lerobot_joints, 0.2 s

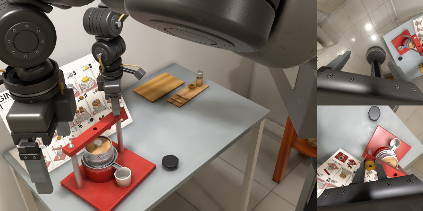R joints 83 27 -104 90 -72 -6 147, 534 -218 216, 0 0 -100, -9 100 0, 29. L joints 130 29 -127 95 -72 33 150, 547 284 518, 0 0 -100, 0 -100 0, 110. Torso joints 940. Base. Camera 375 672 909, 2 -79 -61, -100 -1 -2
{"right_j1.pos": 82.9, "right_j2.pos": 27.4, "right_j3.pos": -104.1, "right_j4.pos": 89.5, "right_j5.pos": -72.5, "right_j6.pos": -6.0, "right_j7.pos": 146.6, "right_grip.pos": 26, "left_j1.pos": 130.4, "left_j2.pos": 28.9, "left_j3.pos": -126.8, "left_j4.pos": 95.1, "left_j5.pos": -72.2, "left_j6.pos": 33.2, "left_j7.pos": 150.0, "left_grip.pos": 100, "t1.pos": 939.6, "forward.pos": 0.0, "left.pos": 0.0, "turn_left.pos": 0.0}

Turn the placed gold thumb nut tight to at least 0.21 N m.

{"right_j1.pos": 82.6, "right_j2.pos": 27.6, "right_j3.pos": -103.0, "right_j4.pos": 89.8, "right_j5.pos": -73.4, "right_j6.pos": -6.4, "right_j7.pos": 160.1, "right_grip.pos": 36, "left_j1.pos": 130.7, "left_j2.pos": 28.9, "left_j3.pos": -126.8, "left_j4.pos": 95.1, "left_j5.pos": -72.4, "left_j6.pos": 33.4, "left_j7.pos": 149.9, "left_grip.pos": 100, "t1.pos": 937.5, "forward.pos": 0.0, "left.pos": -0.1, "turn_left.pos": 0.0}
